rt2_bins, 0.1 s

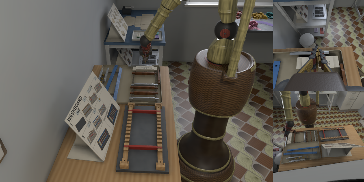R 563 -196 77, 13 -55 -83, -97 -24 1, 0. Base. Camera 155 1376 950, 24 -77 -59, -96 -29 -1

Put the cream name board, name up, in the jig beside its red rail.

0 128 128 125 128 128 127 254 128 128 128
